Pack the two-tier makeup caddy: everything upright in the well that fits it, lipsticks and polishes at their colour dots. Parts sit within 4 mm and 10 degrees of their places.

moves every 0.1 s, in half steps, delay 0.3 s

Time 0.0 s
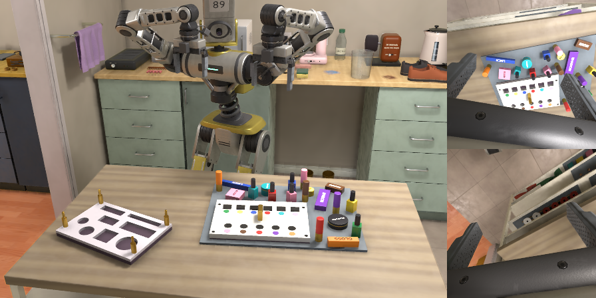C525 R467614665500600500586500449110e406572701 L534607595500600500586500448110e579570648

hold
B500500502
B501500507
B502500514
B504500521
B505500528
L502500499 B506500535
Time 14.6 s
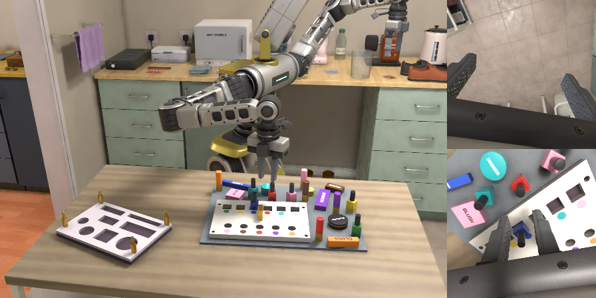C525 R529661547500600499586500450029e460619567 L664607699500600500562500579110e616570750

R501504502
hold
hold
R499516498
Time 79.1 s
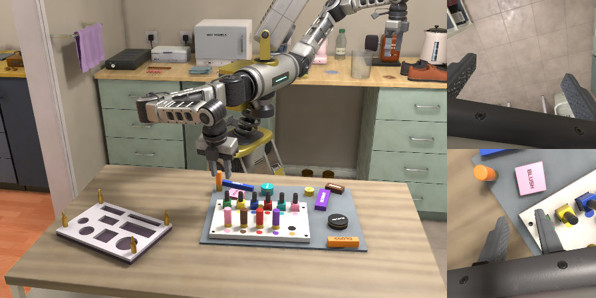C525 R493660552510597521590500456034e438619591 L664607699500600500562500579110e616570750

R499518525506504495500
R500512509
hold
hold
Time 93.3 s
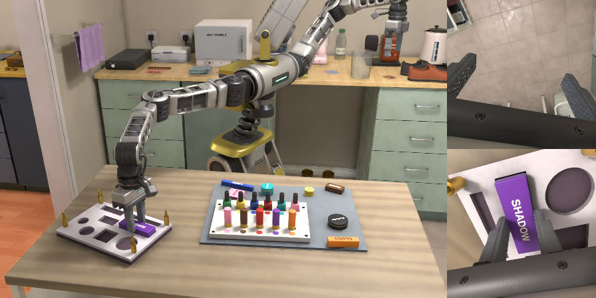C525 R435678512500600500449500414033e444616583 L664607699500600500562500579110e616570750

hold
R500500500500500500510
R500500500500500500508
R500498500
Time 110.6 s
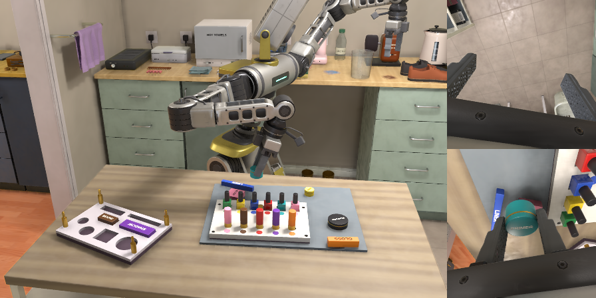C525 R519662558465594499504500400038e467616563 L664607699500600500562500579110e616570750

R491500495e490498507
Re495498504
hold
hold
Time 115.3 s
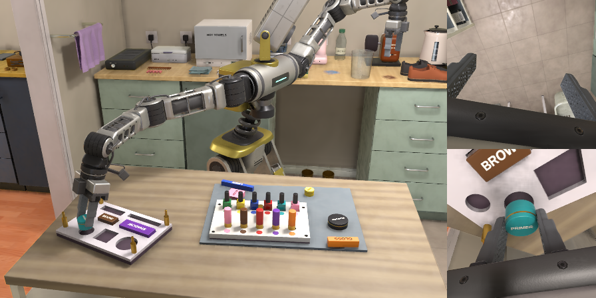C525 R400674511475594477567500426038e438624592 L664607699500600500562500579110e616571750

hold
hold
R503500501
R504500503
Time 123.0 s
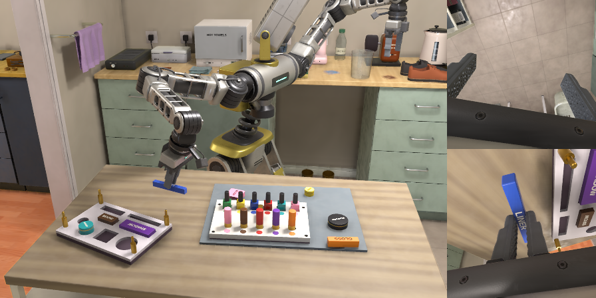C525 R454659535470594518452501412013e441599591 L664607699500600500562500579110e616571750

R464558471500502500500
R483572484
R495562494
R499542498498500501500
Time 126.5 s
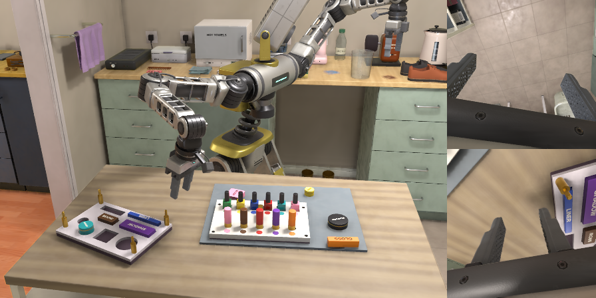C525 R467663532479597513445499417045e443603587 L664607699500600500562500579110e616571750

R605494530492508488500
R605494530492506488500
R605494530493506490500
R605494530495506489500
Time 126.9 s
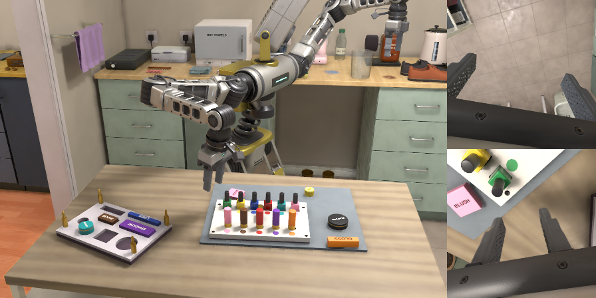C525 R490662539487599509441499420045e445605584 L664607699500600500562500579110e616571750

R605494530493506490500
R603494531493506490500
R603496531493506490500
R604494528493506490500
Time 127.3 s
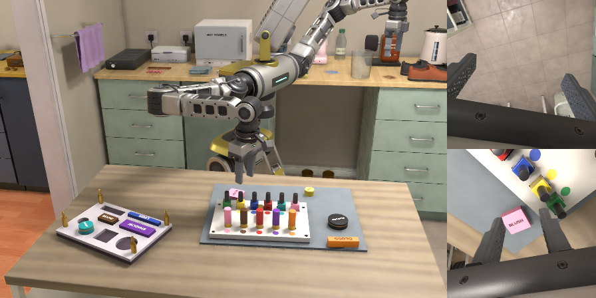C525 R513660545495600504437500422045e450610576 L664607699500600500562500579110e616571750

R604494528491508491500e580544449
R603498531491508491500e583538456
R601514530491506491500
R594534526491506491500
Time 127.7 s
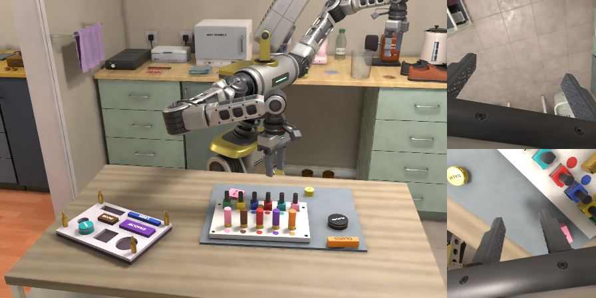C525 R536659552503600498434500425045e463620565 L664607699500600500562500579110e616571750

R571554519493506490500
R544566512494504492500
R520558504495502494500
R507542501
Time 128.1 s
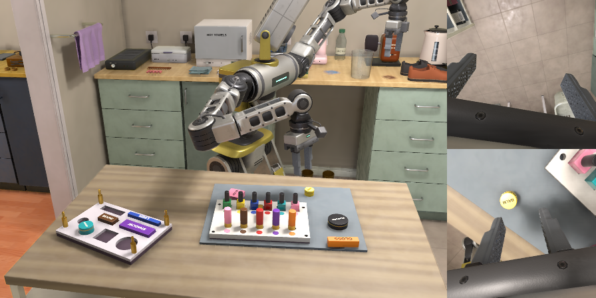C525 R558664558509599491430499429045e483629557 L664607699500600500562500579110e616571750

R500522500499502498500
R500508500
hold
hold
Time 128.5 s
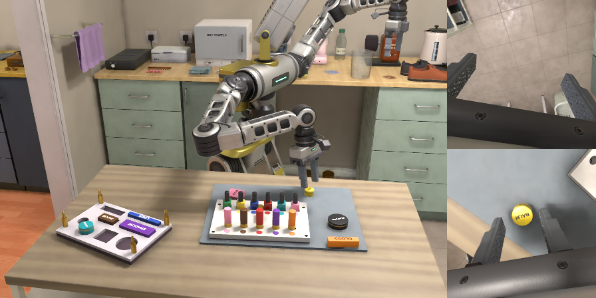C525 R562675559512599488429500430045e485633557 L664607699500600500562500579110e616571750

R499514498
R499528498
R500526500
R500514500
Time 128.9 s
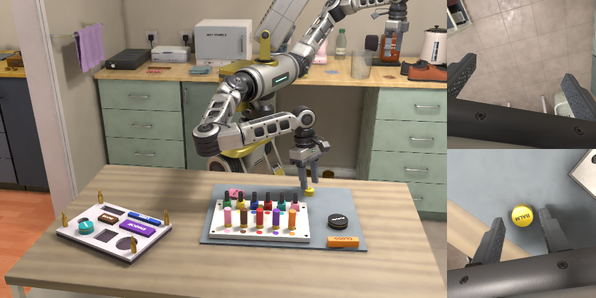C525 R562676559512598487428500430045e485634557 L664607699500600500562500579110e616571750

R500506500
hold
hold
R500500500500500500481
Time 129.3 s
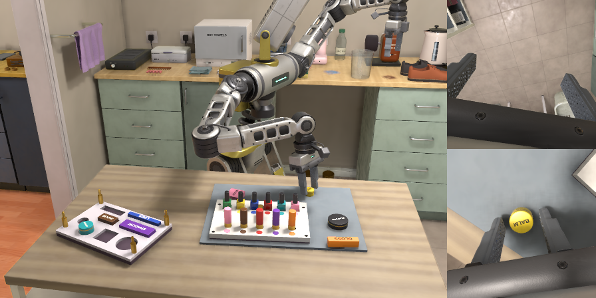C525 R562680559512598487428500431045e484635557 L664607699500600500562500579110e616571750

hold
hold
hold
R500496500500500500497
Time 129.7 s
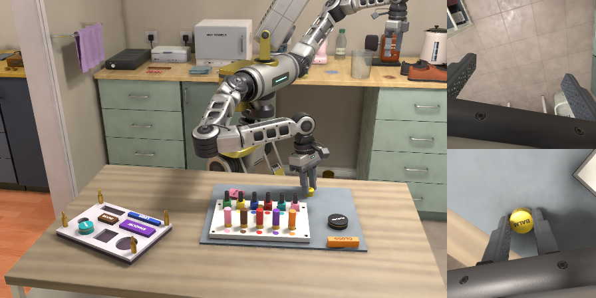C525 R562680559512598487428500431028e484635557 L664607699500600500562500579110e616571750

R500484500
R498464501
R493438499500504500500
R482420495500510500500
R460418490500514500500
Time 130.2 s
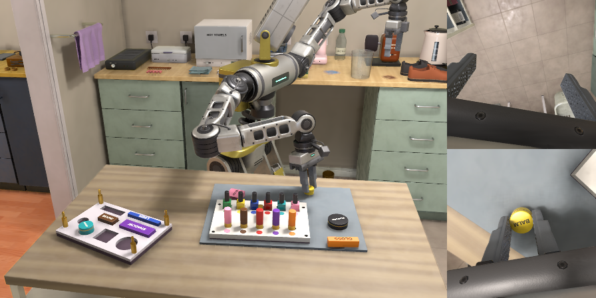C525 R562678559512598488428500431028e484635557 L664607699500600500562500579110e616571750

R439426487500516500500
R416452482500516500500
R404478479500516500500
R397496478501516502500
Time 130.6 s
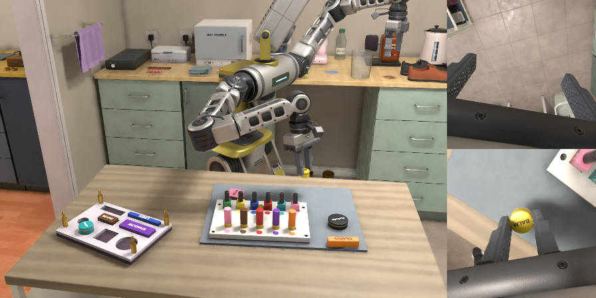C525 R555661558512598486423500436028e482629557 L664607699500600500562500579110e616571750

R397504478501516502500
R397508478500516500500e408438586
R395508479500516500500e421450591
R395508479500518500500e437458590
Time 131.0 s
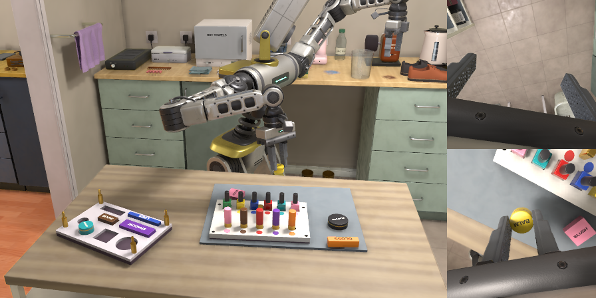C525 R534657553509598485416500447028e461618566 L664607699500600500562500579110e616571750

R396508477500518500500
R396506477500516500500
R397506478500516500500
R397508478499518503500
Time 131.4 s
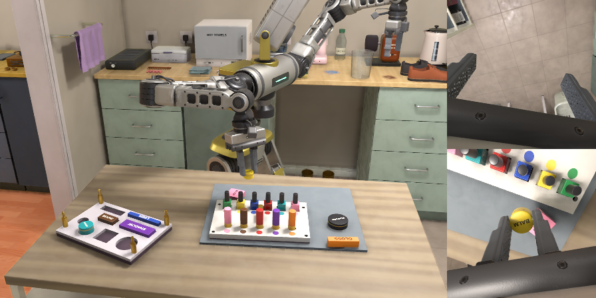C525 R511659548508598484409500458028e443606586 L664607699500600500562500579110e616571750

R397508478499518503500
R397508478500516500500e484502550
R395508479500516500500
R395508479500516500500
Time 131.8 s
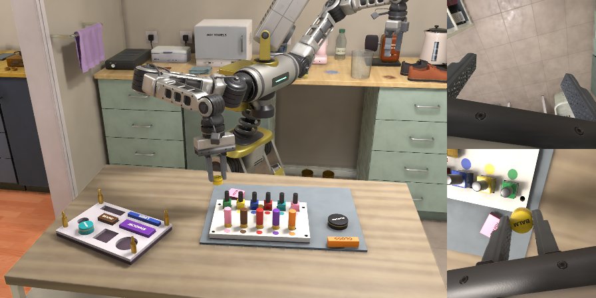C525 R488660543505598483405500470028e436601603 L664607699500600500562500579110e616571750

R397506478501516502500
R397506478499518503500
R397508478498518501500e495514509
R397508478500516500500
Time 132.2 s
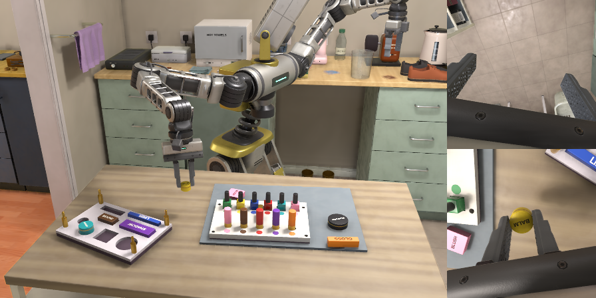C525 R465662539504598483402501482028e433601613 L664607699500600500562500579110e616571750

R397508478501516502500
R397508478501516502500
R398508478498516501500
R397508478498518501500
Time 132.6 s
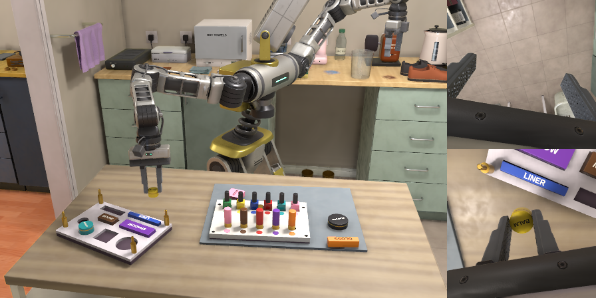C525 R442664534502598483400501495028e432603615 L664607699500600500562500579110e616571750

R397508478499518503500
R398510478501516502500e509526454
R401516479500516500500e513534443
R414528481498516501500
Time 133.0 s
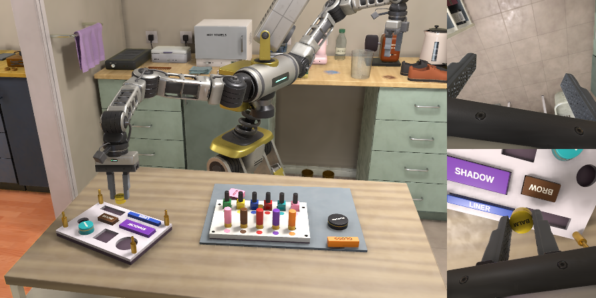C525 R419666529499598482400500508028e432605610 L664607699500600500562500579110e616571750

R431536484499512503500
R459534489501508502500
R484530494501506502500
R496516497
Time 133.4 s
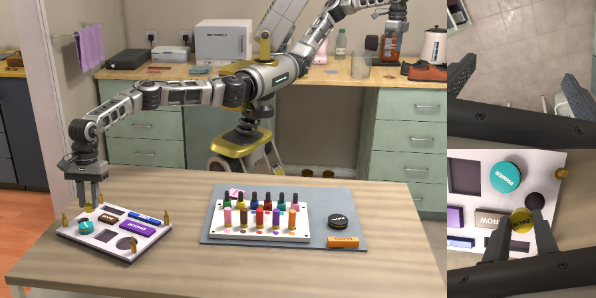C525 R399670525497598482402501520028e435612599 L664607699500600500562500579110e616571750

R499504498
hold
hold
R500502500
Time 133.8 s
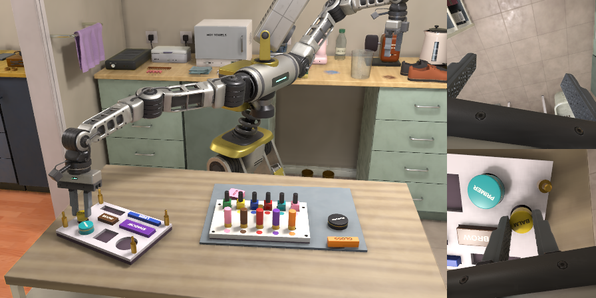C525 R395675524496598483403500523028e438616593 L664607699500600500562500579110e616571750

R500506500
R502508499
R502508499
R500508500
R500508500
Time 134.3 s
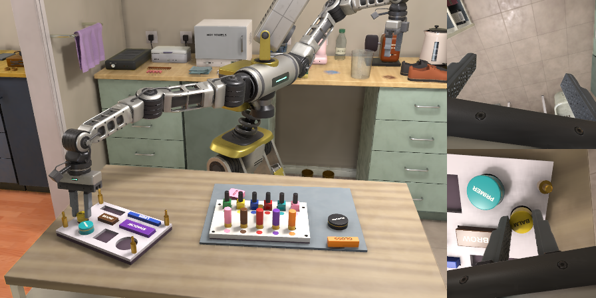C525 R395676524496598483403500523028e438617592 L664607699500600500562500579110e616571750

R500508500
R500508500
R500506500
hold
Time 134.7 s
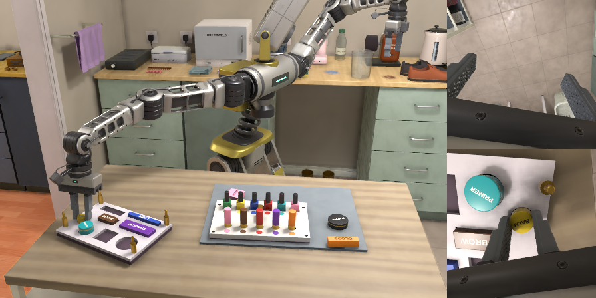C525 R395678524496598483403500523028e438617592 L664607699500600500562500579110e616571750

hold
R500502500500500500509
hold
hold
hold
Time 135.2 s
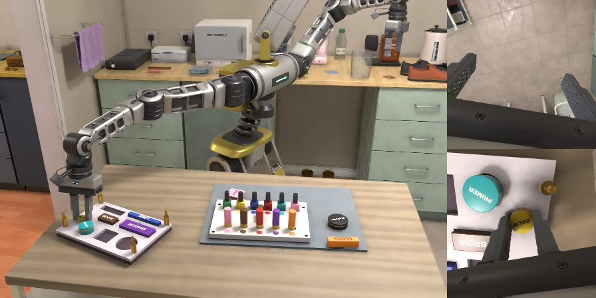C525 R395679524496598483403500523028e438618592 L664607699500600500562500579110e616571750

R500492500
R500478500
R505472502
R516476506
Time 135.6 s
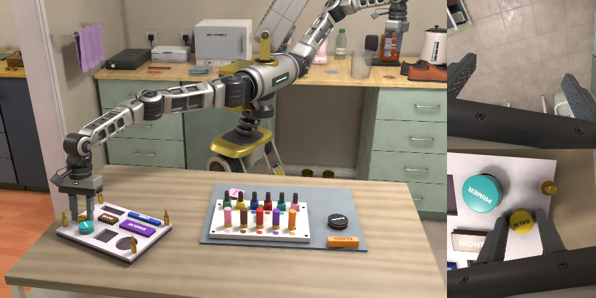C525 R395679524496598483403500523037e438618592 L664607699500600500562500579110e616571750

R536484511500502500500
R562492519500504500500
R583496525499504498500e479474568
R593498529499504498500e485474561
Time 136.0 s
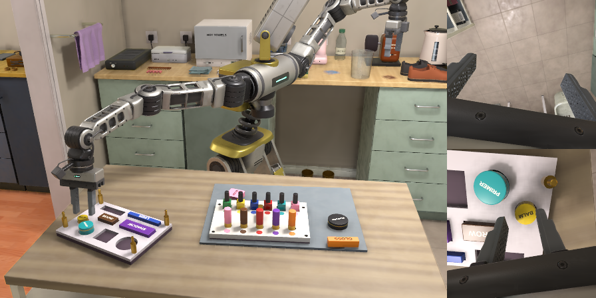C525 R397674525496598483403500523037e437615595 L664607699500600500562500579110e616571750

R600498528500506500525e491474551
R601498530502506499500
R601500530501506497500
R601500530
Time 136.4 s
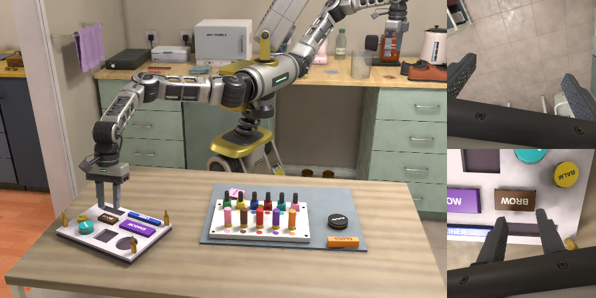C525 R416673530495598482404500527038e432608608 L664607699500600500562500579110e616571750

R601500530500504500500e502480514
R601498530500506500500e503488505
R601500530501506497500
R601500530501506497500
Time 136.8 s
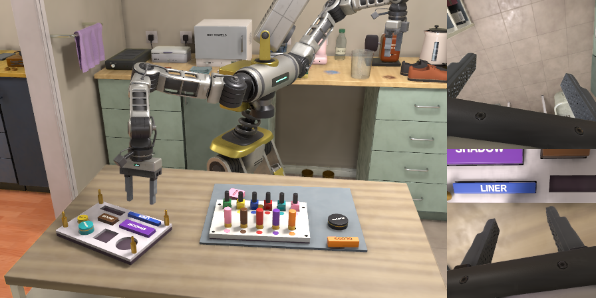C525 R438672537494598483405500530062e432602615 L664607699500600500562500579110e616571750

R601500530502506499500
R601498530502506499500
R601498530500506500500e508500465
R601500530499506498500e509508458
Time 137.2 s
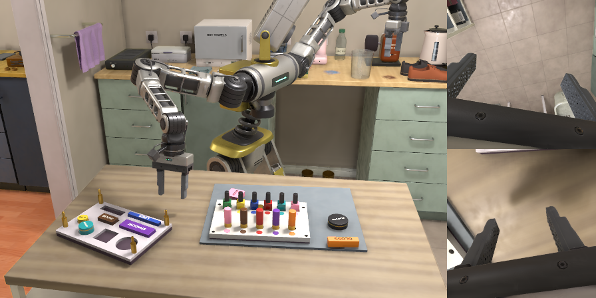C525 R460672543494598483406500535062e433599616 L664607699500600500562500579110e616571750

R598500529499506498500e513510447
R598498529502506499500
R593502527502506499500
R580508524
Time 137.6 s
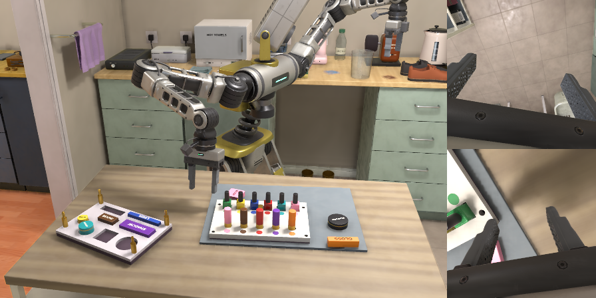C525 R482672550493598483408500539062e435598608 L664607699500600500562500579110e616571750

R560512518500504500500
R534518510
R513518505
R503510501
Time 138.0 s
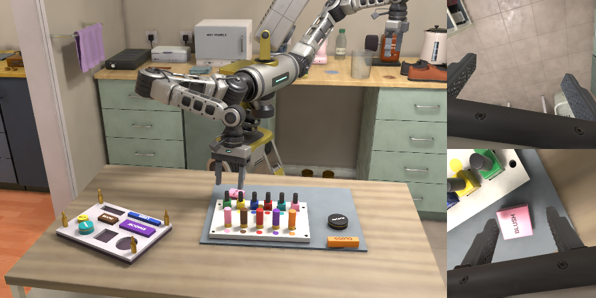C525 R501673556492598484409500542062e440601593 L664607699500600500562500579110e616570750

hold
hold
hold
hold
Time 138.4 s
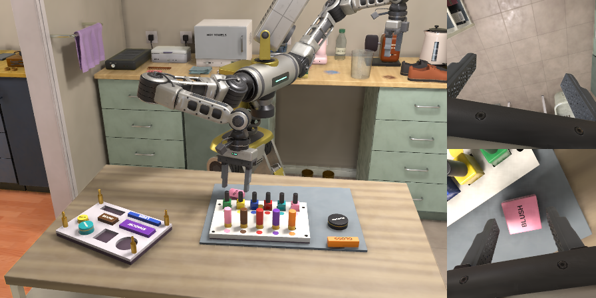C525 R504676557492598484410500543062e442603588 L664607699500600500562500579110e616570750

R500514500
R500528500
R500524500
R500514500
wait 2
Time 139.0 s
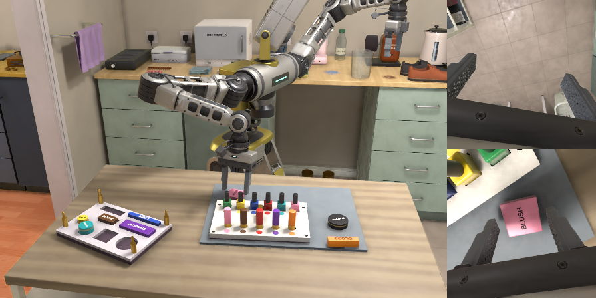C525 R504679557492598484410500543062e443603587 L664607699500600500562500579110e616570750

R500500500499500498481
hold
hold
hold
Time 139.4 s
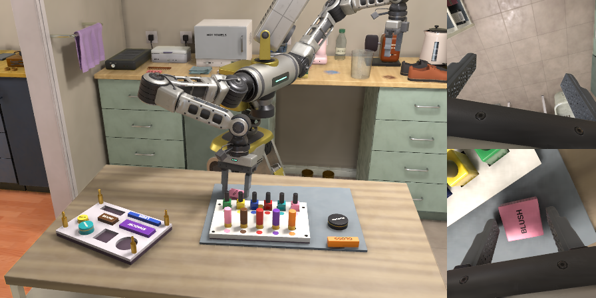C525 R504680557492598484410500543062e443603587 L664607699500600500562500579110e616570750

R500496500
R500484500
R495466498
R479446488501502502500e482492531
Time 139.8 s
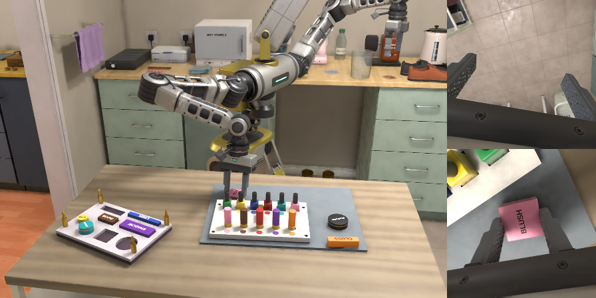C525 R504680557493598484410501543047e443603587 L664607699500600500562500579110e616570750

R459434475e475490545
R435442462e475488554
R418460453500502500500e479486554
R411478449e483490548
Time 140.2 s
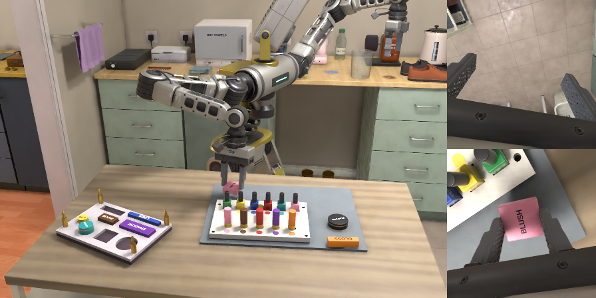C525 R501671555492598484410500544047e441602591 L664607699500600500562500579110e616571750

R408488446500502500500e490496534
R407490445e492500524
R408490446498502501500e495502513
R406492447e496506506
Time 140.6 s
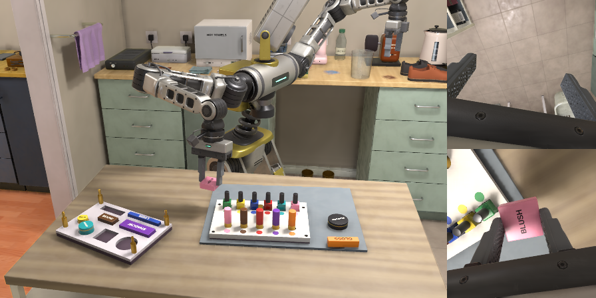C525 R483663545493598484410500545047e436599602 L664607699500600500562500579110e616571750

R406492447498502501500
R408490446500504500500
R408490446
R408492446499502503500
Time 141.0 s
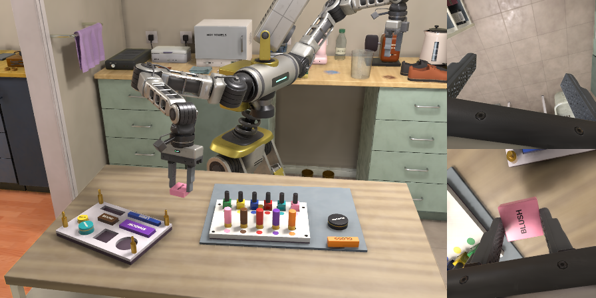C525 R462661533492598484411500546047e435600606 L664607699500600500562500579110e616571750

R408492446
R409492444e514520456
R410498446498502501500e518526445
R416516449e523528442
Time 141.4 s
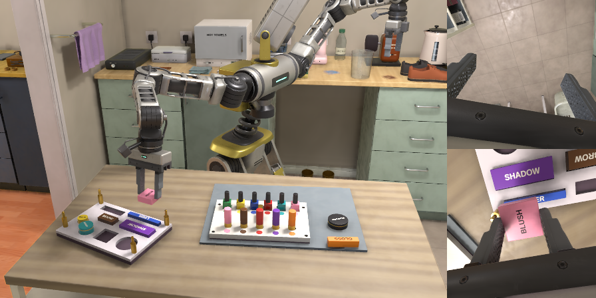C525 R442659521492599485412500548047e436601602 L664607699500600500562500579110e616571750

R422536453499502503500e532532436
R443556465501502502500e532534442
R467570478e524538462
R485560487e515528480
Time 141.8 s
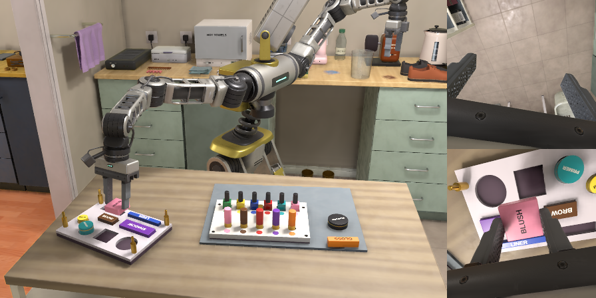C525 R422661509492598484413501549047e440607590 L664607699500600500562500579110e616571750

R496540495498502501500
R500520500
hold
hold
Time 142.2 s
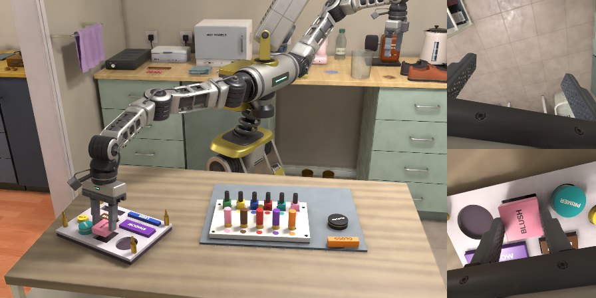C525 R415674505491598485413500550047e445614581 L664607699500600500562500579110e616570750

hold
R502502499
R501504497500498500500
R501506497
R500508500
R498508501
